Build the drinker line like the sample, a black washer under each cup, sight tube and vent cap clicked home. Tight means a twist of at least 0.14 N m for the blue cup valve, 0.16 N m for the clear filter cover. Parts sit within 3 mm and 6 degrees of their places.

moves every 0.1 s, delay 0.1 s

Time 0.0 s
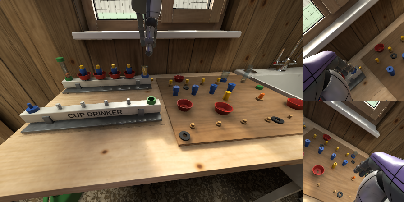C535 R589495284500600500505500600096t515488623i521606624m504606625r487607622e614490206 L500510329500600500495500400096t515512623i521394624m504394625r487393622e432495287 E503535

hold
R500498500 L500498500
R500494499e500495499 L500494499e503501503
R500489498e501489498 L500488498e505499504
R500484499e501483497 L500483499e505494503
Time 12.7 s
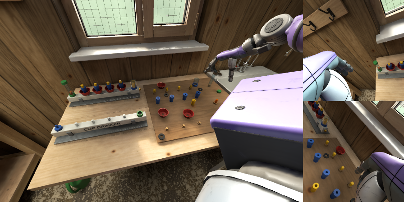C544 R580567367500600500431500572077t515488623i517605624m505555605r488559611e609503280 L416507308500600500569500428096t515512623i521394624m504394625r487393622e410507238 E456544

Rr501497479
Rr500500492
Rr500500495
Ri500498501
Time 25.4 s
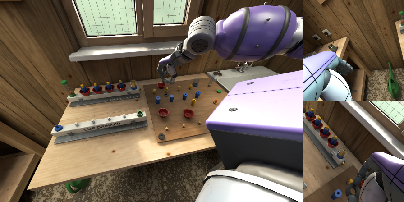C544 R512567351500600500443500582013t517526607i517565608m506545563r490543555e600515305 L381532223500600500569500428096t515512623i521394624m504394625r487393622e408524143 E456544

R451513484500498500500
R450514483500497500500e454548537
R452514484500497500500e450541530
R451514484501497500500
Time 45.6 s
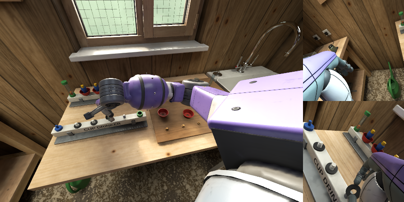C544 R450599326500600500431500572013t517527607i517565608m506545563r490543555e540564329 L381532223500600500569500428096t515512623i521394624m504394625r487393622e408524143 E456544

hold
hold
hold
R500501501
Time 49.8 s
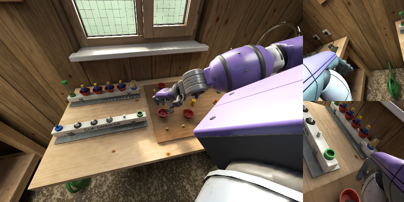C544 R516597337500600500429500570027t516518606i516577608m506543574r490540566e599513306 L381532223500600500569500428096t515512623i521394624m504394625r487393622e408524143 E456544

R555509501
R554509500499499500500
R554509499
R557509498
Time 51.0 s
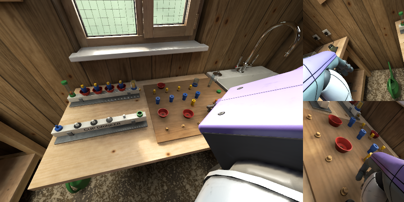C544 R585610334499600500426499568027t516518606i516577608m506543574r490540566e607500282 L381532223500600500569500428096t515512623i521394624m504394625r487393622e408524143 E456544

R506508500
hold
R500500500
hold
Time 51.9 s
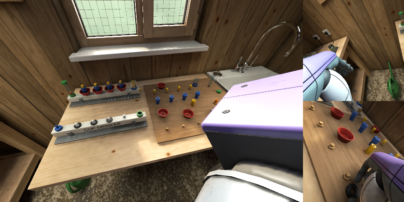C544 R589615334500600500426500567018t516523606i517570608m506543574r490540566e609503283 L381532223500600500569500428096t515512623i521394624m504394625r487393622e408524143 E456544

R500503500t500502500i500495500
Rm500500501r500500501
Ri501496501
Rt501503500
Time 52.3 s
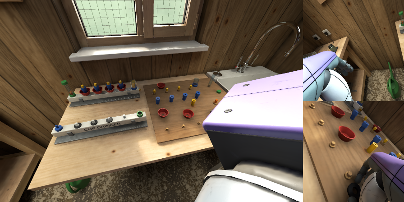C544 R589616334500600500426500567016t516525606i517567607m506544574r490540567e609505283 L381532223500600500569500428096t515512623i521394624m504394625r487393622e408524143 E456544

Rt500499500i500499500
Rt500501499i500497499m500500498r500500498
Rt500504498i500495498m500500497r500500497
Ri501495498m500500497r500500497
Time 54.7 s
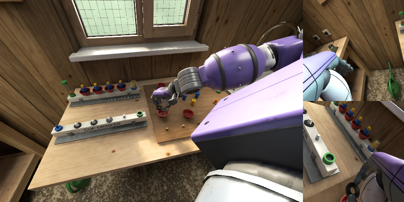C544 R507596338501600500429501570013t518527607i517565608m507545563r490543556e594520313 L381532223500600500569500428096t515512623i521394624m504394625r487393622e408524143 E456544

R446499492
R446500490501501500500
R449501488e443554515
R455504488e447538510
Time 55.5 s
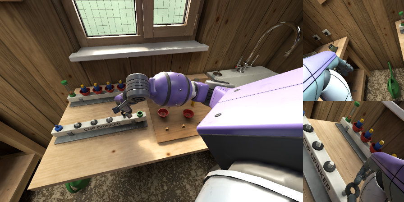C544 R468597330500600500431500572013t518527607i517565608m507545563r490543556e559564326 L381532223500600500569500428096t515512623i521394624m504394625r487393622e408524143 E456544

hold
hold
R500500500
hold
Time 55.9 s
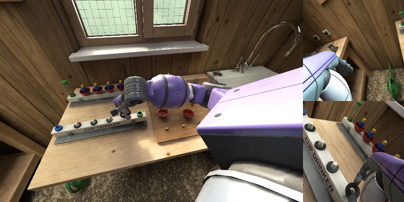C544 R467599330500600500431500572013t516527607i517565608m507545563r490543556e558565326 L381532223500600500569500428096t515512623i521394624m504394625r487393622e408524143 E456544

R500500501
R501501503
R501503502
R500505501
R500505500
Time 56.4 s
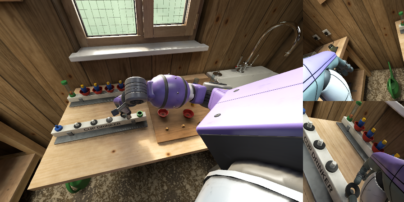C544 R467600330500600500431500572013t516527607i517565608m507545563r490543556e558565326 L381532223500600500569500428096t515512623i521394624m504394625r487393622e408524143 E456544

R500500500
hold
hold
hold
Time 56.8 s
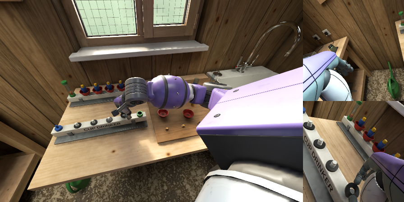C544 R467600330500600500431500572013t516527607i517565608m507545563r490543556e558565325 L381532223500600500569500428096t515512623i521394624m504394625r487393622e408524143 E456544

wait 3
R500499500
hold
R500501500
R500504500
R501506500
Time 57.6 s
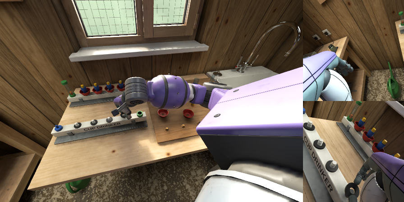C544 R467600330500600500431500572013t516527607i517565608m507545563r490543556e559565325 L381532223500600500569500428096t515512623i521394624m504394625r487393622e408524143 E456544

R500506500t501506498
R500506500
R500506500
R500506500
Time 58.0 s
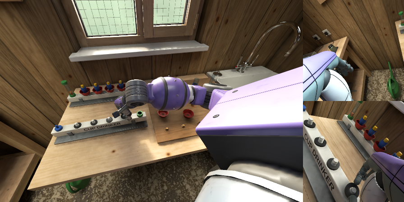C544 R468602330500600500431500572013t516527607i517565608m507545563r490543556e559566325 L381532223500600500569500428096t515512623i521394624m504394625r487393622e408524143 E456544

R500506500
R500504500
hold
hold
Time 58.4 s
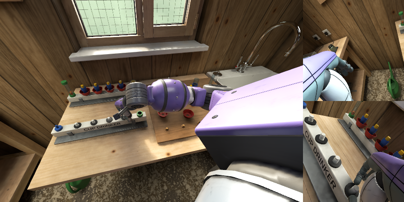C544 R468604331500600500431500572013t516527607i517565608m507545563r490543556e559566324 L381532223500600500569500428096t515512623i521394624m504394625r487393622e408524143 E456544

Rt501504498i501496498
R500500500t500501500i500499500
Rt500499500i500501500
R500499500t500498500i500502500
R500495500t500497500i500503500
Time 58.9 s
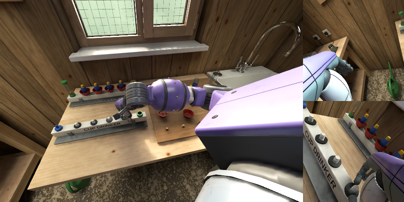C544 R468604330500600500431500572013t516527607i517565608m507545563r490543556e559566324 L381532223500600500569500428096t515512623i521394624m504394625r487393622e408524143 E456544

R500489500t499494500i499506500m500499504r500499503
R500482500t500495500i499507500m500499506r500499505
R500478500r500499506
R500480500m500500506r500499506
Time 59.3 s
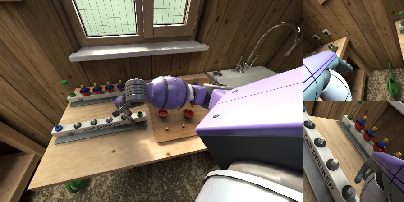C544 R468600330500600500431500572021t516521607i517571608m507544566r490542558e559565325 L381532223500600500569500428096t515512623i521394624m504394625r487393622e408524143 E456544

R500485500m500500505r500499505
R500491500m500499505r500499504
R500497500
hold
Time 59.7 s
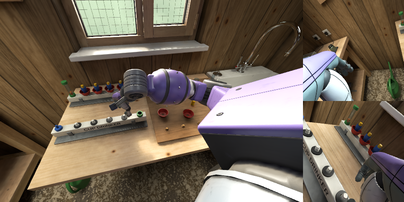C544 R468593330500600500431500572024t516520607i516574608m506544573r490541565e557563327 L381532223500600500569500428096t515512623i521394624m504394625r487393622e408524143 E456544

hold
Ri500501502m500500501
Rt501495508i500507510m499501512
Rt501485515i502519516m498514534
Rt500474515i504527513m499544547
Rt501474509i506523506m501558538
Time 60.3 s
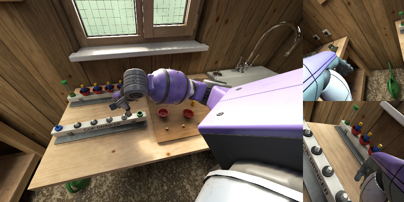C544 R468593330500600500431500572033t517515615i516582618m506544588r490540566e557563327 L381532223500600500569500428096t515512623i521394624m504394625r487393622e408524143 E456544

Rt500482502i506512501m502549517
Rt498492499i504504499m501527502
Rt498497499
hold
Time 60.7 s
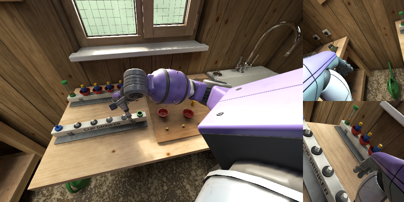C544 R468593330500600500431500572096t517489623i523605624m506603625r490540566e557563327 L381532223500600500569500428096t515512623i521394624m504394625r487393622e408524143 E456544

Rt499499500m500501500
hold
hold
R505497502t500502501i500501500m500498501
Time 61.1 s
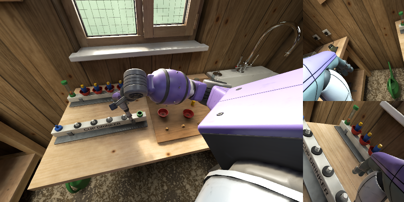C544 R468593330500600500431500572096t515487623i523602626m506607625r490540566e557563327 L381532223500600500569500428096t515512623i521394624m504394625r487393622e408524143 E456544

R513494504t500507501i500495500m500492500
R523496506t500512501i500490500m500488500
R532499508t500511501i500490500m500489500
R540502510t500503501i500498500m501500500
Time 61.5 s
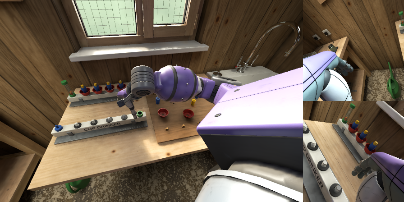C544 R475592332500600500431500572084t515497624i523594626m506597625r490540566e563560326 L381532223500600500569500428096t515512623i521394624m504394625r487393622e408524143 E456544

R546505512t500506501i501500500m500497500r500500499
R547507512t500502500i500499500r500499500
R548508512t500502499m500495500
R547511512t500501499i500497499m500495500r500500501
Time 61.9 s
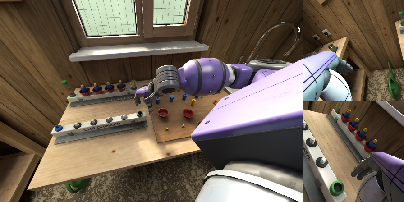C544 R494594337500600500431500572075t515502625i524592626m506593625r490540566e584542321 L381532223500600500569500428096t515512623i521394624m504394625r487393622e408524143 E456544

R544512512t500500499i500501500m500499500e519442480
R537514510t500505500i500499500m500497500r500501500
R529517508t500502500i500499500m500499500
R518517504t500505501i500496500m500498500
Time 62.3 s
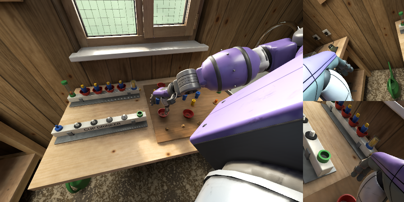C544 R511600342500600500431500572071t515504624i524591626m506590625r490540566e594518313 L381532223500600500569500428096t515512623i521394624m504394625r487393622e408524143 E456544

R508514502t500499500i500499500
R502508501t500499500
hold
hold
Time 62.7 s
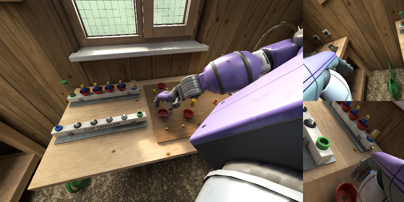C544 R515605343500600500431500572070t515504624i524589626m506589625r490541566e595517312 L381532223500600500569500428096t515512623i521394624m504394625r487393622e408524143 E456544

hold
R500506500t500506500i500495500m500494500
R499511499t500511500i500490500m500489500
R499512500t500512500i500489500m500488500
R500510500t500501500i500500499m500499500
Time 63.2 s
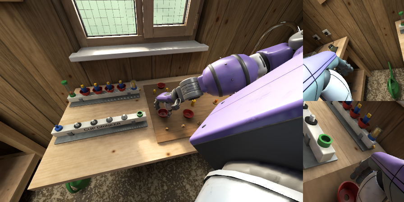C544 R515608343500600500431500572056t515511624i524582626m506582625r490541566e594519313 L381532223500600500569500428096t515512623i521394624m504394625r487393622e408524143 E456544

Rt500504500i500501500m500499500r500500499
R500502500t500508499i500499500m500497499r500500497
Rt500513499i500493500m500493499
Rm500493499r500500497
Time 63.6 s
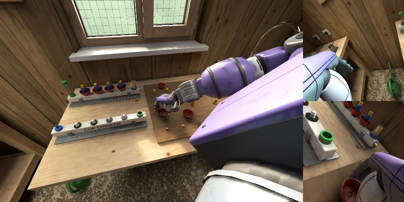C544 R515610343500600500431500572049t515516624i524580626m506580625r490541564e594521313 L381532223500600500569500428096t515512623i521394624m504394625r487393622e408524143 E456544

Rt500510499i500494500m500491499r500500497
Ri499494499m500491498
R500499500t500511498r500500497
R500491500r500500497
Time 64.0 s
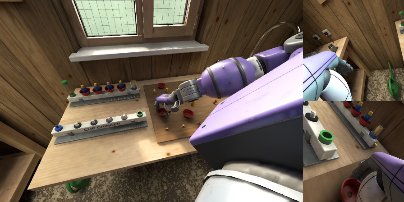C544 R515610343500600500431500572046t515517624i524577625m506578625r490541561e594521313 L381532223500600500569500428096t515512623i521394624m504394625r487393622e408524143 E456544

R499482500i500496500
R494473498m500493499r500501497
R487467497
R475467494
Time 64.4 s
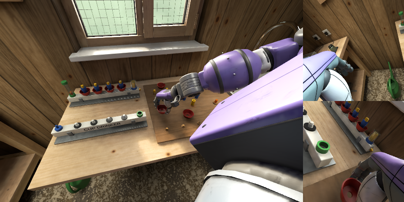C544 R513601342500600500431500572046t515517624i524577626m506578625r490541557e595516312 L381532223500600500569500428096t515512623i521394624m504394625r487393622e408524143 E456544

R463472491m500492498r499501499
R455479489
R451485488
R450489487e454578524
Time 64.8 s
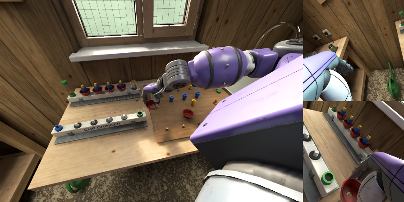C544 R497590338500600500431500572045t515517624i524577626m506578625r489542556e591528317 L381532223500600500569500428096t515512623i521394624m504394625r487393622e408524143 E456544

R449492487e442565521
R447495486t502511498r500501500
R447497486
R448498486
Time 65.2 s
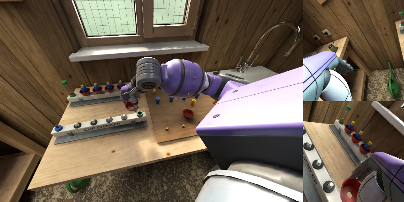C544 R475587333500600500431500572045t516517624i524577626m506578625r489543556e567557326 L381532223500600500569500428096t515512623i521394624m504394625r487393622e408524143 E456544

R447498486
R448500486
R447501486
R447502486
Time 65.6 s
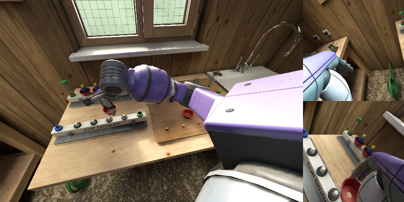C544 R452586327500600500431501572045t516517624i524577626m506578625r489543556e540567327 L381532223500600500569500428096t515512623i521394624m504394625r487393622e408524143 E456544

R448502487e449499492
R448503487t499511499e452496489
R449505487e455497486
R456508489e463498485
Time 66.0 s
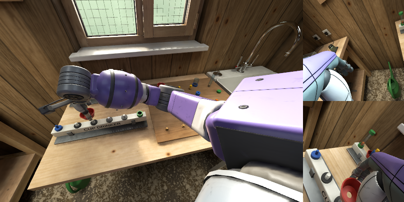C544 R429587321501600500431501572046t516517624i524577626m506578625r489543556e516567324 L381532223500600500569500428096t515512623i521394624m504394625r487393622e408525143 E456544

R466510491
R479510495
R490511498
R497508499
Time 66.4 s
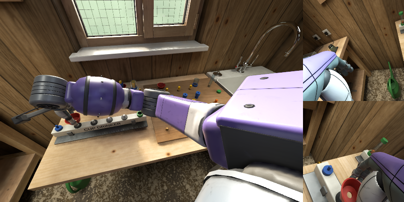C544 R416591318501600500431501572046t515517624i524577626m506578625r489543556e504566318 L381532223500600500569500428096t515512623i521394624m504394625r487393622e408524143 E456544

hold
hold
hold
R500502501
R499503500
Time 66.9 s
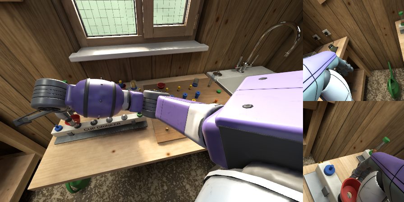C544 R416593317500600500431500572046t515517624i524577626m506578625r489543556e503567317 L381532223500600500569500428096t515512623i521394624m504394625r487393622e408524143 E456544

R500504500
R500505500
R500506500t501512498i499496499
R500506500
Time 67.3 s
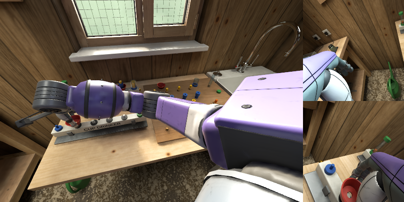C544 R416594318500600500431500572046t515517624i524577626m506578625r489543556e504568317 L381532223500600500569500428096t515512623i521394624m504394625r487393622e408524143 E456544

R500505500
R500505500
R500505500
R500505500
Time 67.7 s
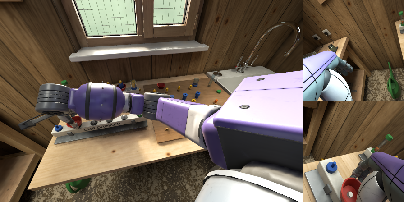C544 R416597317500600500431500572045t516517624i524577625m506578625r489543556e504569316 L381532223500600500569500428096t515512623i521394624m504394625r487393622e408524143 E456544

hold
hold
hold
Rt500506500i500498500m500496500
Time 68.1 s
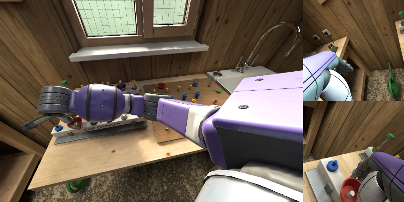C544 R416598317500600500431500572045t516517624i524577625m506578625r489543556e504570316 L381532223500600500569500428096t515512623i521394624m504394625r487393622e408524143 E456544

R500501500t500501500i500499500m500499500
Rt500499500i500501500m500501500
Rt500499500i500502500m500502500
Rt500498500i500503500m500503500
R500499500t500497500i500503500m500503500
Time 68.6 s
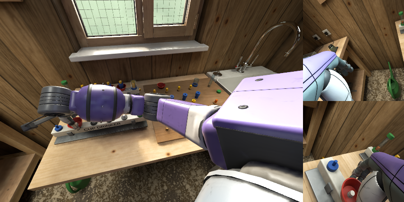C544 R416598317500600500431500572048t515515624i524578625m506579626r489543556e504570316 L381532223500600500569500428096t515512623i521394624m504394625r487393622e408524143 E456544

R500491500t500491500i500508500m500508500r500498504
R502483501t500490500i500509500m500508500r501497506
R508480504r501497507
R517482507r500499506
